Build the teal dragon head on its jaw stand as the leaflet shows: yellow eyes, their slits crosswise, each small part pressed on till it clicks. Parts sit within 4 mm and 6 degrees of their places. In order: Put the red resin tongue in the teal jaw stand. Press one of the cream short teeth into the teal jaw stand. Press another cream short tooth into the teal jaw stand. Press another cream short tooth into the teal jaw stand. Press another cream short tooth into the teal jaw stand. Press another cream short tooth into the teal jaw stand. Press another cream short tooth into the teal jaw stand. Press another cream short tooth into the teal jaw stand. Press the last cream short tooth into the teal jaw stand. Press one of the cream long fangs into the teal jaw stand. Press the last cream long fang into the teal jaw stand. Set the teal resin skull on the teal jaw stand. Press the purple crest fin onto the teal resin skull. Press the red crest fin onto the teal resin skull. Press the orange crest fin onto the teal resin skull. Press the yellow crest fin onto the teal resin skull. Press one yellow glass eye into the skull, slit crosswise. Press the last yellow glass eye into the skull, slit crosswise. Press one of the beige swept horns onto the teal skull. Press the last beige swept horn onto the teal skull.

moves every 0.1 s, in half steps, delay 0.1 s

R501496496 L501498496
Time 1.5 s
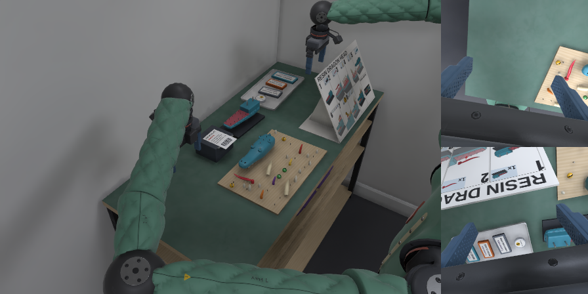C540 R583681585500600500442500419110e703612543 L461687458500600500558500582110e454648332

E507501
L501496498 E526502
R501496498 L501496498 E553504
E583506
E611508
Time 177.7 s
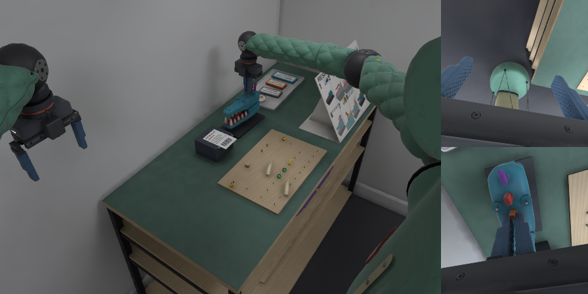C540 R516710591499600499577500436005e600634495 L405627392500600500558500581110e398587266

hold
hold
R501498496
R501500496
hold
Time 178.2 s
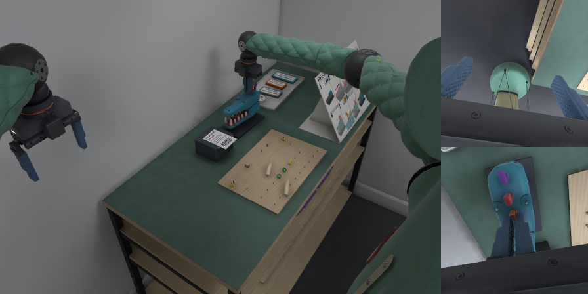C540 R516710591499600499577500436005e599634495 L405627392500600500558500581110e398587266

R501496496
hold
hold
R501496496500500502510
R501496496500500502508
R501496496500500500500
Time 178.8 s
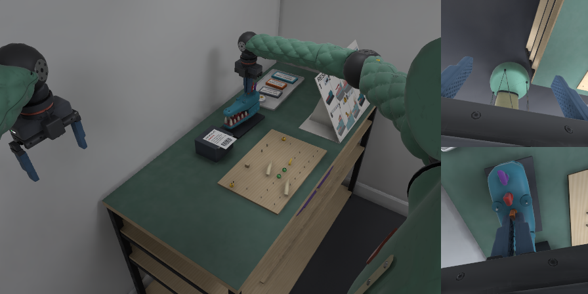C540 R516710591498600499577500436014e599634495 L405627392500600500558500581110e398587266

hold
R503480492
R506456487
R517448468e522480503
R533462434
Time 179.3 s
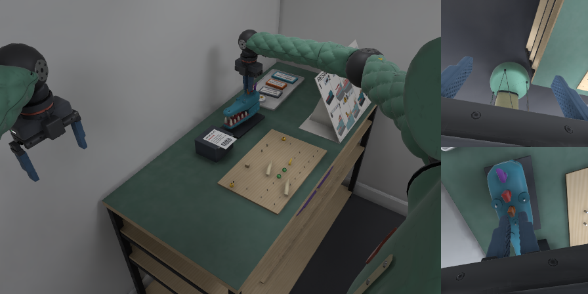C540 R516706590499600499577500436013e602633495 L405627392500600500558500581110e398587266

R544480412500498500500
R546498402
R544508402498498500500
R543516406498498500500
R543522406500496500500
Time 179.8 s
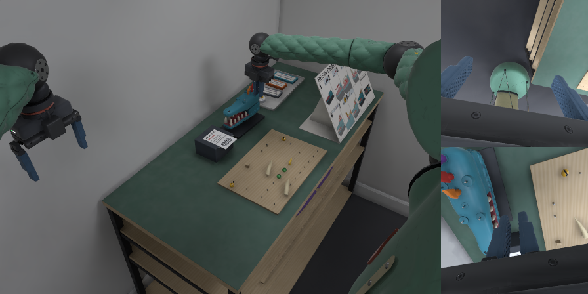C540 R528703565499600500578501437013e634627492 L405627392500600500558500581110e398588266

R543524406
R543528408498498500500e547490487
R543534406498498500500
R540534411498496500500
R542542411
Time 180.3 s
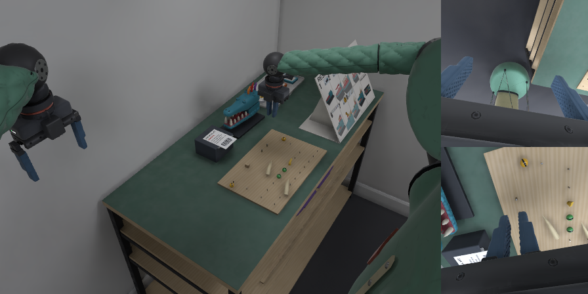C540 R538711543499600500579501439013e650624488 L405627392500600500558500581110e398588266

R540546415500498500500
R539550417500498500500
R537556421
R531560430500498500500
R525560443
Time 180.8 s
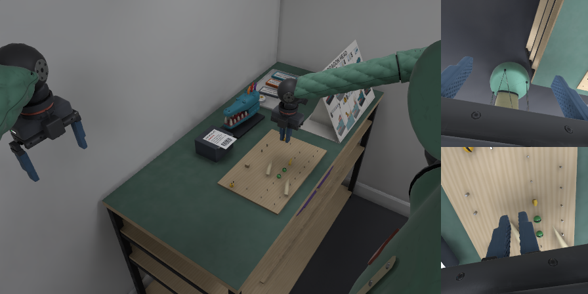C540 R549725520500600500581500441013e661622483 L405627392500600500558500581110e398588266

R516550464
R509532481
R503512492
hold
hold
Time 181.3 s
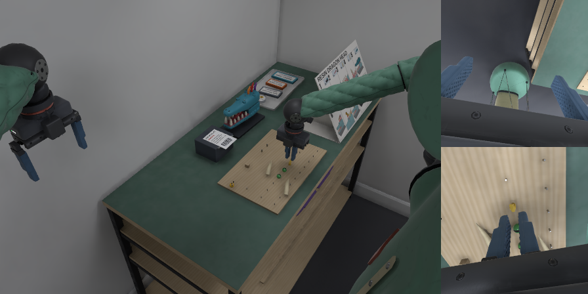C540 R553737511500600500581500441013e662623482 L405627392500600500558500581110e398588266

hold
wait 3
R500498500
hold
hold
hold
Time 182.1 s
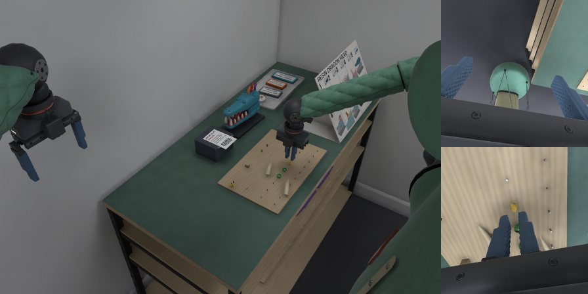C540 R553737512500600500581500441013e662623482 L405627392500600500558500581110e398588266

R500508498500500500503
R500522498500502500500
R500524498
R500520498
R500510498
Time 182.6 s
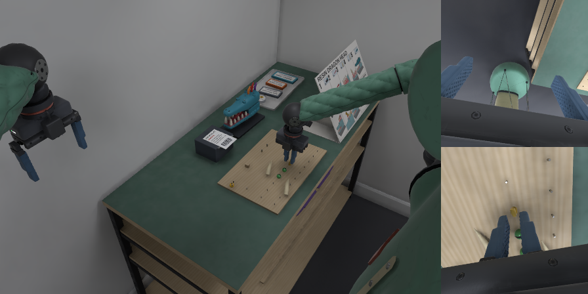C540 R553743512500600500580500441016e660626483 L405627392500600500558500581110e398588266

hold
hold
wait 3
R500496498500502500484
hold
hold
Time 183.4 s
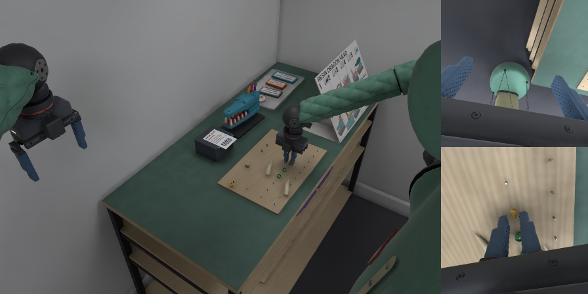C540 R553743512500600500580500440005e660626483 L405627392500600500558500581110e398588266

hold
R500484500
R497460504
R489438517
R481424533
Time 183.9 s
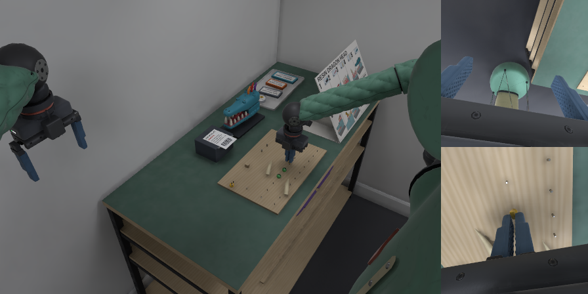C540 R552738513500600500580500440005e662624482 L405627392500600500558500581110e398588266

R472422548
R466426560e463504516
R461434567500502498500e452506521
R458440572
R458446574502502500500
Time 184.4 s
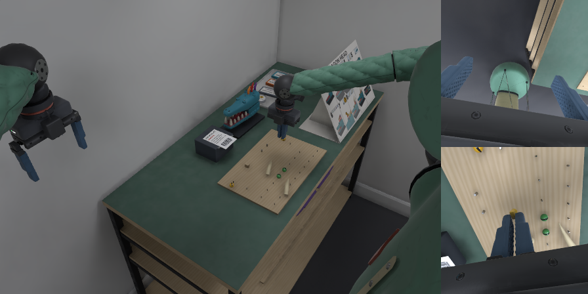C540 R543719529500600500580500439005e654623486 L405627392500600500558500581110e398588266

R457448578
R455454578
R455458580502502500500
R455464580
R453466584
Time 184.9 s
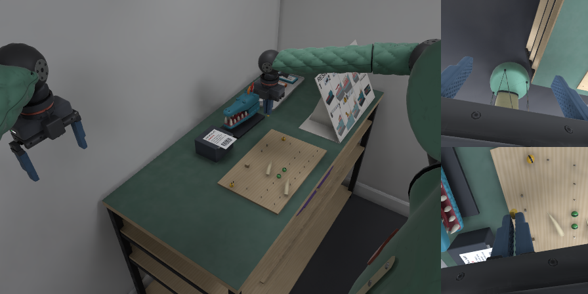C540 R532708549500600500579500438005e642626490 L405627392500600500558500581110e398588266

R452472584502502500500e393518522
R452476584e388512519
R452482584
R455490582
R461500571
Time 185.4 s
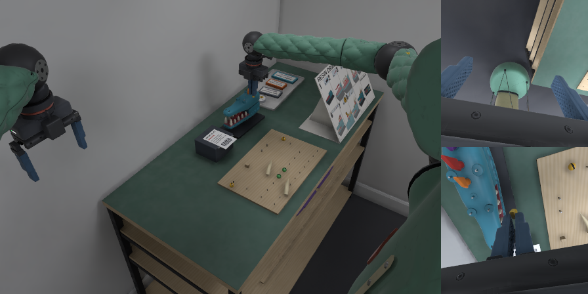C540 R517701576499600499578500437005e612630495 L405627392500600500558500581110e398588266

R472510548502502498500
R486512526
R496506510
hold
R503496494502500500500
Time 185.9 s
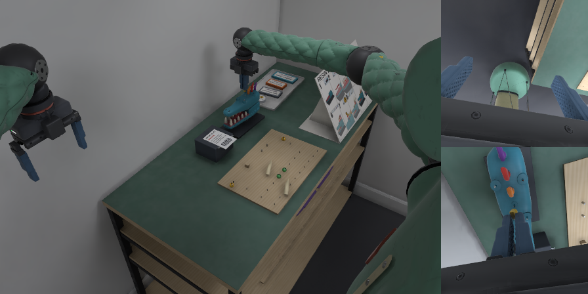C540 R512704586500600500577500437005e601632495 L405627392500600500558500581110e398587266

R501496496
hold
R498504498
R501514496502504500500
R501516496
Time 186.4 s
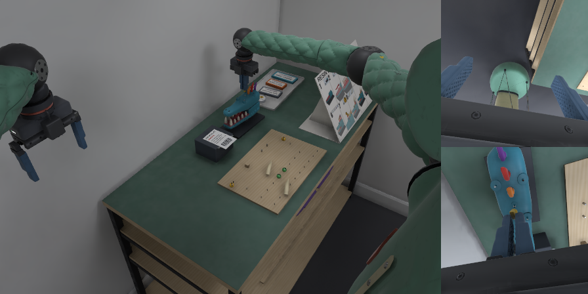C540 R512705586500600500577500437005e601633495 L405627392500600500558500581110e398588266

R503510496502502500500
R503502496
R503500496
R501502496
R499504496
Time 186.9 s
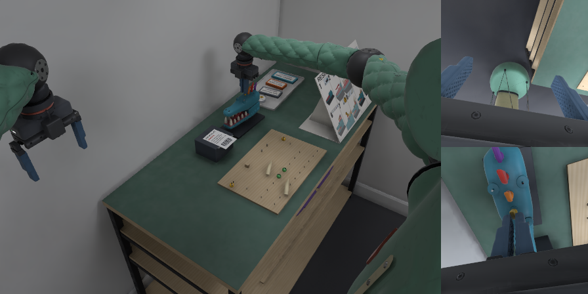C540 R512709586500600501576501435005e601634495 L405627392500600500558500581110e398588266

hold
hold
hold
hold
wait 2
R503496494
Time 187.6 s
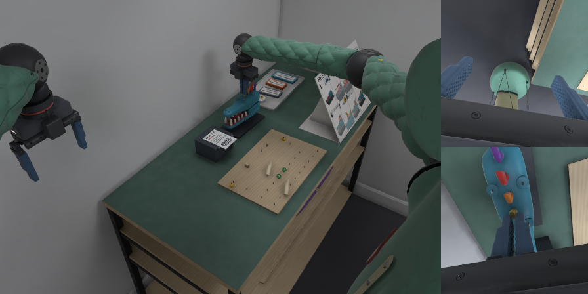C540 R512709586500600501576501435005e601634495 L405627392500600500558500581110e398588266

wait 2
R501494496
hold
R501498496
R501506496
R501510496
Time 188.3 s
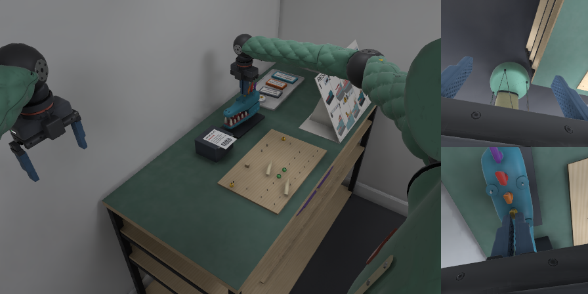C540 R512710586500600502576501435005e601634495 L405627392500600500558500581110e398588266

R501514496
R501518496498500500500
hold
R501512496
R501506496
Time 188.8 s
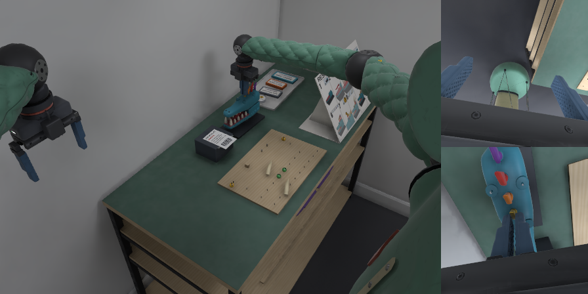C540 R512710586500600502576501435005e600635495 L405627392500600500558500581110e398588266

R501500496
R501494496
R501490496
R501490494
hold
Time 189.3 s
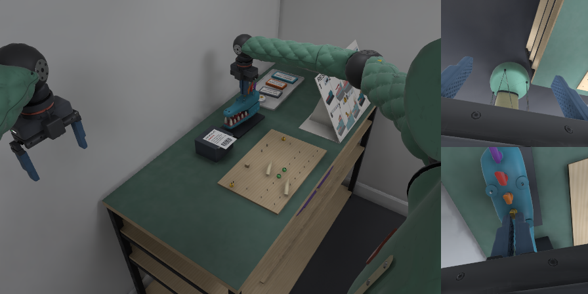C540 R512710586500600501576500435005e601635495 L405627393500600500558500581110e398588266

hold
hold
hold
hold
R501498496
R501500496e462506498
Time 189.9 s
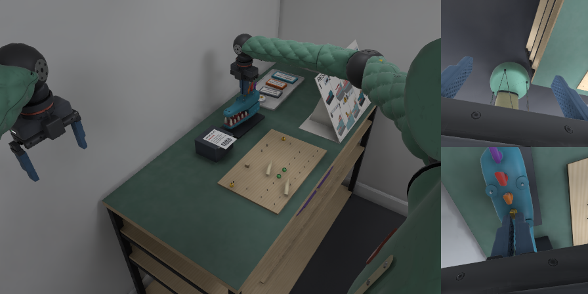C540 R512710586500600501576500435005e601634495 L405627392500600500558500581110e398588266

Re464502498
hold
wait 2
R501496496500500500510
R501496496500500500508
hold
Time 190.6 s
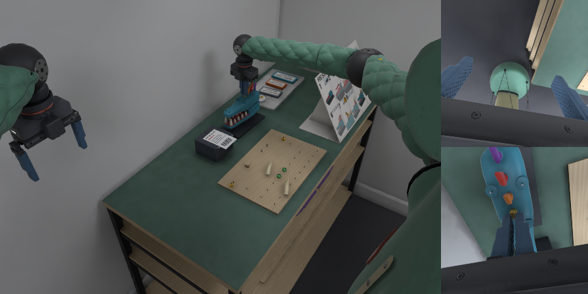C540 R512710586500600501576500435005e601633495 L405627392500600500558500581110e398588266

hold
R500484490
R498464475
R496460451500502500500
R490472420
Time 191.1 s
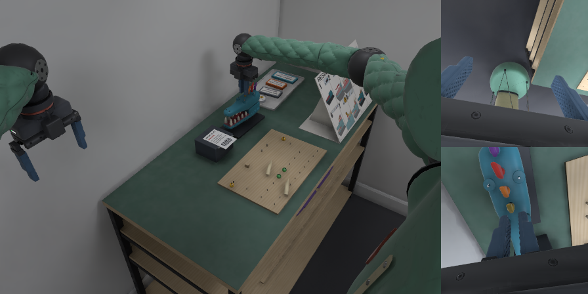C540 R511706582500600501576501435013e606632495 L405627392500600500558500581110e398588266

R487488401500502500500
R484498394500504500500
R484508394e514506498
R484514394498504502500e512506498
R486516399e509510497
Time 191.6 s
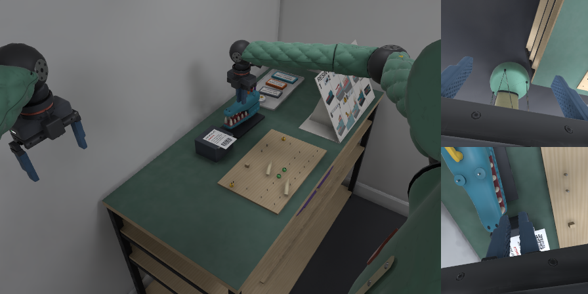C540 R508705558501600502574501433013e618631494 L405627392500600500558500581110e398588266

R486520397498504500500
R484524396498504500500
R486526397498504500500
R487526401498504500500
R486532399498504500500
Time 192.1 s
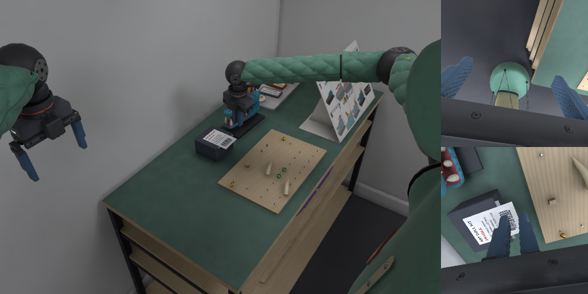C540 R503712528500600501571501430013e624634493 L405627392500600500558500581110e398588266

R487534405e480520499
R487538405498502500500e478522499
R486540407498504502500e474526498
R486548407500504500500e472530498
R489552413500502500500
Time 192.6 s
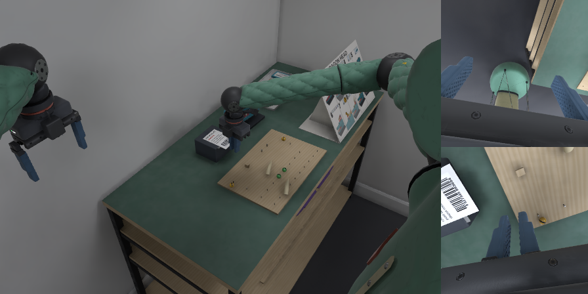C540 R499724502500600500569500428013e622639492 L405627392500600500558500581110e398588266

R490558420500502500500
R491556438
R494548459498502500500
R499532478
R502512490
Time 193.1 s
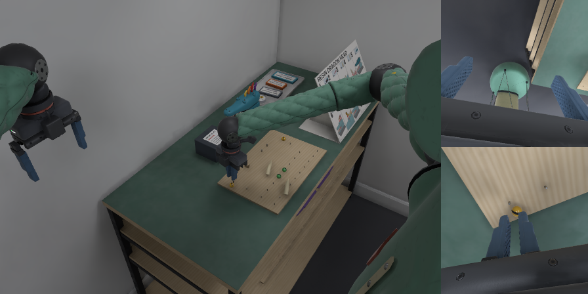C540 R497738486501600500568500426013e618645491 L405627392500600500558500581110e398588266

hold
R500496498
hold
hold
hold
R500498498
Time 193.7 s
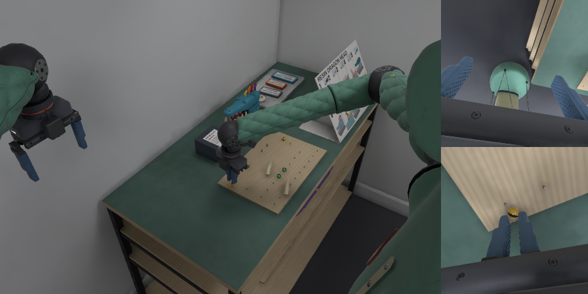C540 R497740486501600500567499426013e618646491 L405627392500600500558500581110e398588266

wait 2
R500496498
hold
R500498498502500500512
R500510498502504500500
R500522498500506500500
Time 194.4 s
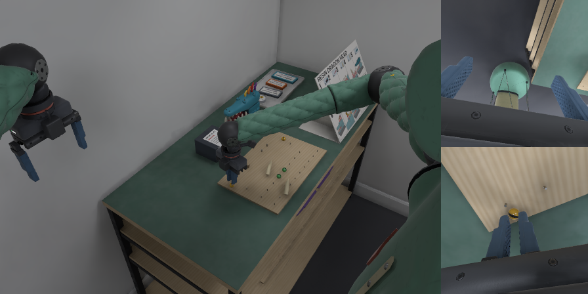C540 R497741486500600500566500425019e617647491 L405627392500600500558500581110e398588266

R500524498500504500500
R500518500
R500508500
hold
hold
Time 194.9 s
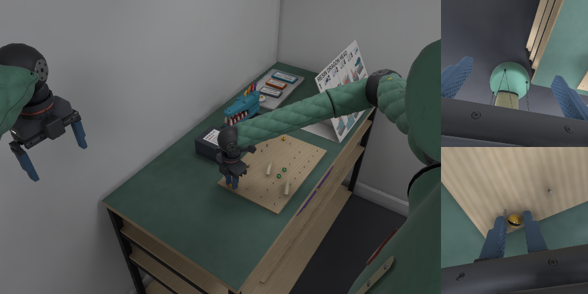C540 R496746486501600500565500424025e616649490 L405627392500600500558500581110e398588266

hold
R500496498500500500475
hold
hold
hold
R502484500
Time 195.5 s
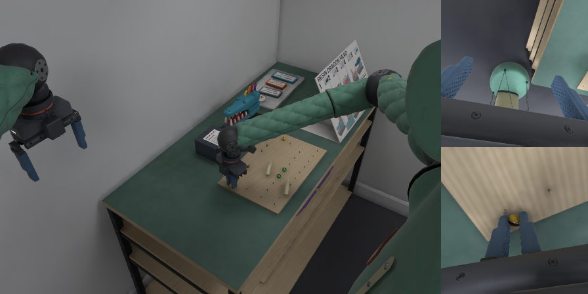C540 R496746486501600500565500424015e616649490 L405627392500600500558500581110e398588266

R501462504
R503442519500494500500e499474508
R508428540500488500500
R511426558500486500500
R513430571500484500500
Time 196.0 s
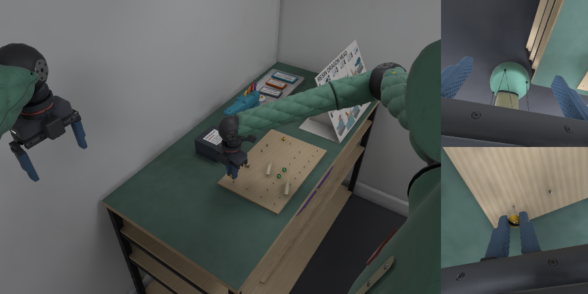C540 R497733493500600500570500428015e620641492 L405627392500600500558500581110e398588266

R512436577500482500500
R514444581500480500500
R513450583502480500500
R515454587502478500500
R515456587500478500500
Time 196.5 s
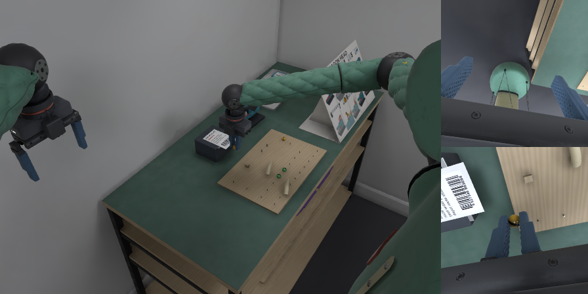C540 R501719513500600500580500440015e624636493 L405627392500600500558500581110e398588266

R516460590502478498500e479490505
R516466592502478498500e473490506
R516468594502478500500e469496505
R516472592502480500500e465500505
R516472592502480500500e459500506
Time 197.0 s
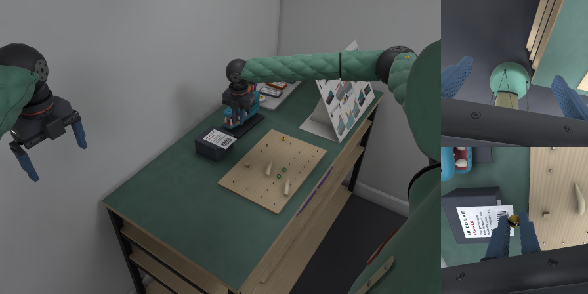C540 R505710539500600500591500459015e622632494 L405627392500600500558500581110e398588266

R516478592502480500500e455502505
R516482594502482500500
R514486591502482500500
R516494590502484498500
R513504575502488498500
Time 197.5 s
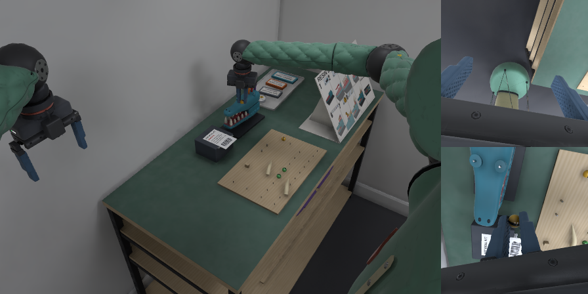C540 R510705568500600500598500478015e612631495 L405627392500600500558500581110e398588266

R510512552502492500500
R506510529502496500500
R503502509
hold
R501496496
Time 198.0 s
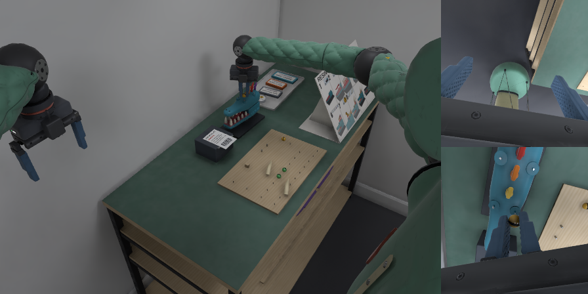C540 R512708579501600500599500483015e607632495 L405627392500600500558500581110e398587266

hold
R500502498
R502512498500498500500
R502516498
R503510496
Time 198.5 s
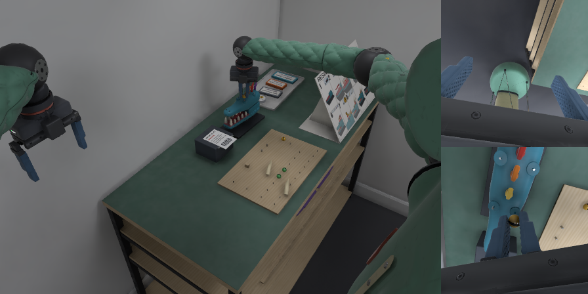C540 R512710579501600500599499484015e607633495 L405627392500600500558500581110e398588266

R501502496
R501500496
R501502496
R503502496
R500500498
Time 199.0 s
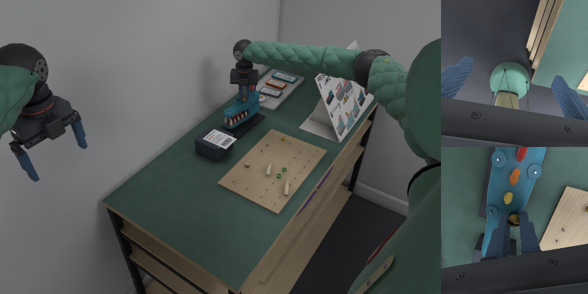C540 R512713579501600500599500484015e606635495 L405627392500600500558500581110e398588266

R500498498
hold
hold
hold
hold
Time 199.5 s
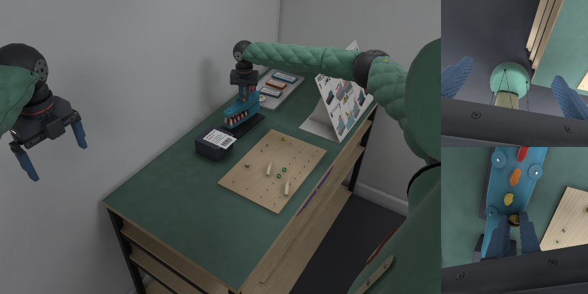C540 R512713579501600500599500484015e606635495 L405627392500600500558500581110e398588266

R503494496
hold
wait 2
R501502496
R501508496
R501512496e466508499
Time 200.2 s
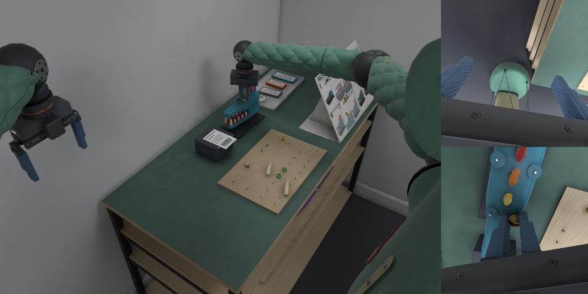C540 R512714579500600500599500484015e606635494 L405627392500600500558500581110e398587266

R502516498
R502514498
hold
R502508498
R504502499
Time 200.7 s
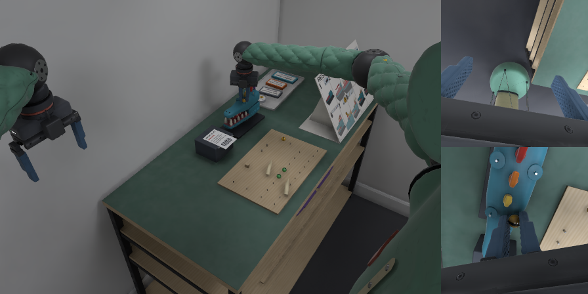C540 R512714579500600500599500484015e605634495 L405627392500600500558500581110e398588267

R504496499
R502492498
R503492496
hold
hold
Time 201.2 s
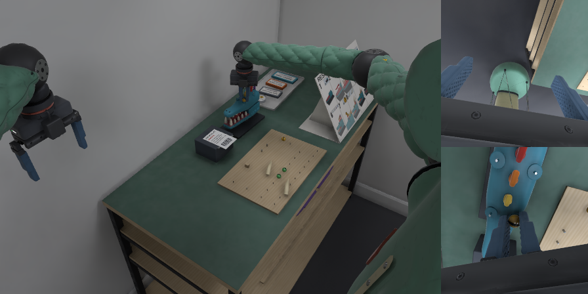C540 R512714579500600500599500484015e606634495 L405627392500600500558500581110e398588266

R501492496
hold
R501492496
R501492496
hold
R503492496
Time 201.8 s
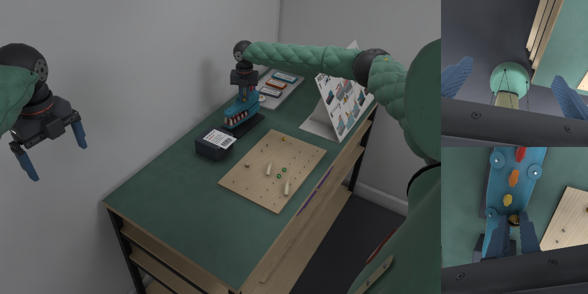C540 R512713579500600500599500484015e606634495 L405627392500600500558500581110e398588266

hold
hold
R501498496
R501500496
hold
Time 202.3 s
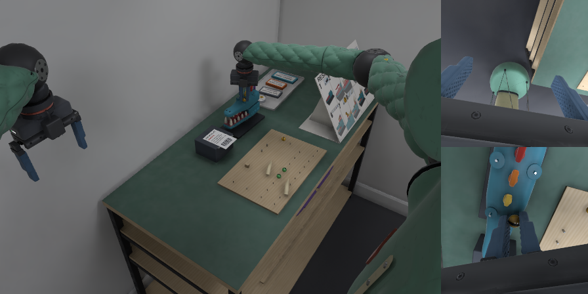C540 R512714579500600501599500484015e606634495 L405627392500600500558500581110e398588266

hold
R501496496500500500510
R501496496500500500505
hold
hold
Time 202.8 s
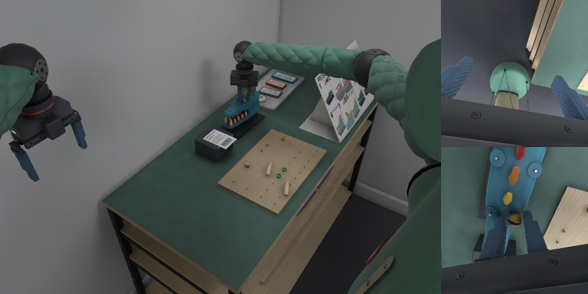C540 R512714579500600501599500484020e606634495 L405627392500600500558500581110e398588266

hold
hold
R503492496
R507472495500504500500
R514454490500510500500
R528462478500520500500
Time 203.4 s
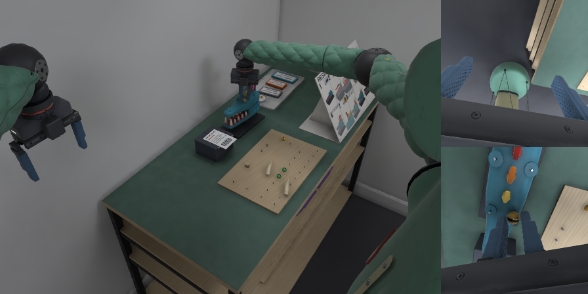C540 R513709578500600500598500481020e609632495 L405627392500600500558500581110e398588266

R539482470500530500500
R543496470500534500500
R539504472500534500500
R535508473500536500500
R533510473500536500500e517502497
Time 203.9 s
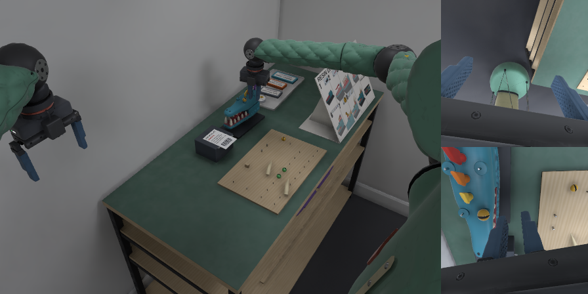C540 R524709571501600501587500451020e623631494 L405627392500600500558500581110e398588266

R532510475500534502500e514500498
R532508477500534502500
R532510479498534500500
R530514478498534500500
R528514478500534500500
